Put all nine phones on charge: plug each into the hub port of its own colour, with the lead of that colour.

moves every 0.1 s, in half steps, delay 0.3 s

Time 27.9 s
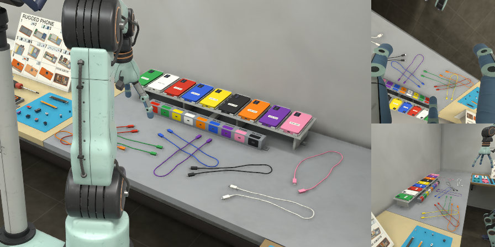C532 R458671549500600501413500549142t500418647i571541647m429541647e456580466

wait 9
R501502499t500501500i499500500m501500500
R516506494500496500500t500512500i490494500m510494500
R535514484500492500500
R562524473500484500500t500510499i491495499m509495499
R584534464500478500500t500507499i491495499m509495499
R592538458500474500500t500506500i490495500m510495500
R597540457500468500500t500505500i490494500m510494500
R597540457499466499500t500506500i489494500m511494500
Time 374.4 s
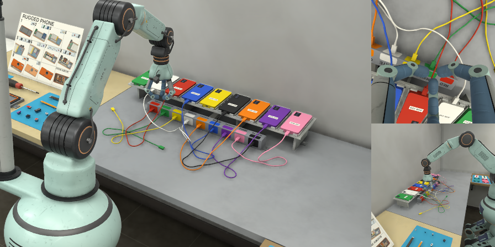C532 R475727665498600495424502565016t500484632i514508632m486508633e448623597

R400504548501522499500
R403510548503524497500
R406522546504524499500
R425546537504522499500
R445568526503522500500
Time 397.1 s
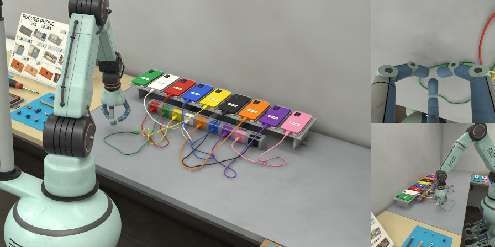C532 R433744647500600501582500443016t500484632i514508632m487508632e431613591

hold
hold
hold
hold
hold
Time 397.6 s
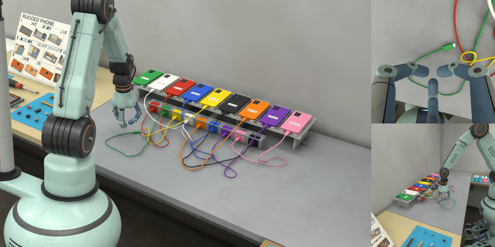C532 R445742638500600500577500437016t500484633i514508633m486508632e435610586

hold
R503504503500494500500
R504508504500482500500
R505514509500466500500
R507516510500452500500
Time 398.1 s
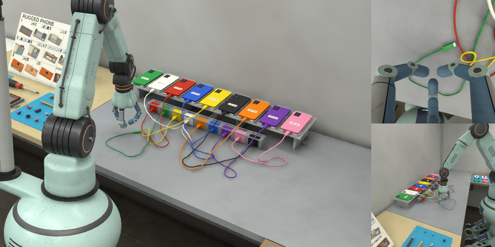C532 R445742638500600500577500437016t500484633i514508633m486508633e435610586

R507518510500440500500
R508518512500432500500
R508518512501430501500
R507516510501436501500
R505512509500454500500
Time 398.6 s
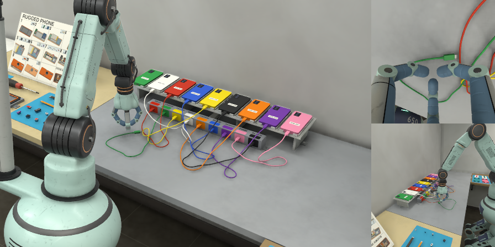C532 R446745640500600500593499462016t500484633i514508633m486508633e436613590

R504512507500470500500
R503524503500486500500
R500534500
R500530500500500500500
R500520500
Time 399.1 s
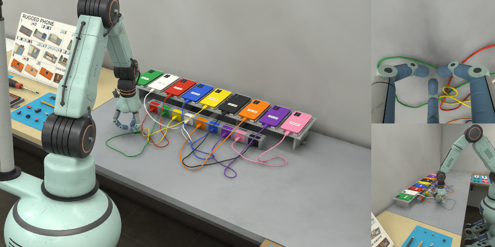C532 R448750643500600500598500519016t500484633i514508633m486508633e437616594

R500510500
Rt500499501i495497500m504498500
hold
R501506499m504498500
Rt500498502i495498500m504497500
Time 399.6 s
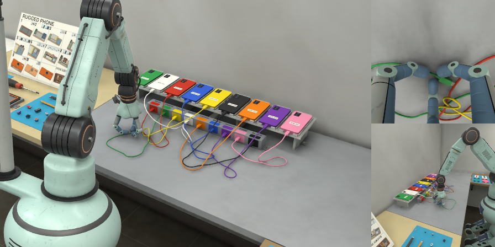C532 R448755643500600500598500521016t500484631i514508633m486508633e438620597

Ri496498500m504497500
Ri496498500m504497500
Rt500500501i498499499m502499499
Rt500503500i495498496m505498496
hold
